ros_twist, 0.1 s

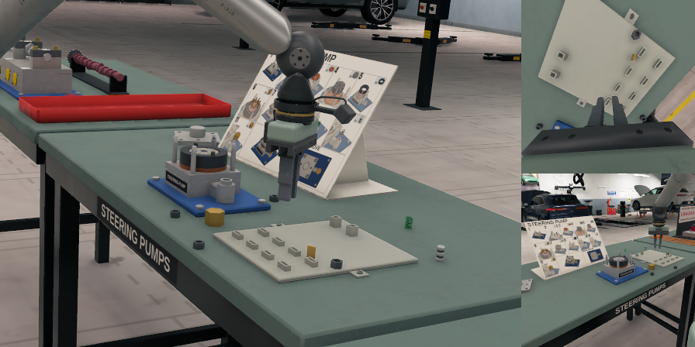R 555 -275 84, -1 0 -100, -81 -58 0, 14. Base. Camera -196 -1389 460, 51 82 -25, 86 -51 7

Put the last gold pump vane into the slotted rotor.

twist: {linear: {x: -0.023, y: -0.215, z: -0.041}, angular: {x: -0.03, y: -0.02, z: -0.66}}
gripper: {position: 0.014}
cmd_vel: {linear: {x: 0.000, y: 0.000}, angular: {z: 0.00}}
